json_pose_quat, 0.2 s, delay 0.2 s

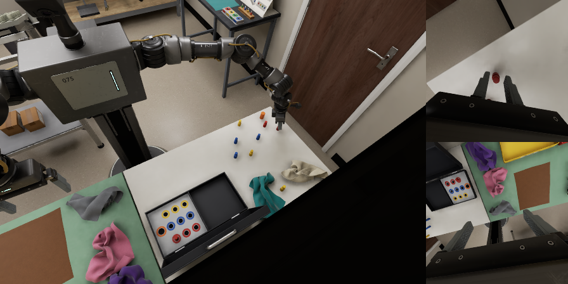R 547 -175 1303, 0 0 -100, 0 -100 0, 110. L 403 803 886, 16 20 -97, 77 -64 0, 32. Base. Camera 880 98 1835, -47 28 -84, 45 89 5
{"right": {"position": [0.547, -0.175, 1.303], "rotation": [0.000, -1.000, 0.000, 0.001], "gripper": 0.110}, "left": {"position": [0.403, 0.803, 0.886], "rotation": [0.057, -0.899, -0.419, -0.117], "gripper": 0.032}, "base": [0.000, 0.000, 0.000]}

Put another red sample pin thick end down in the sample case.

{"left": {"position": [0.403, 0.802, 0.884], "rotation": [0.056, -0.899, -0.419, -0.118]}}
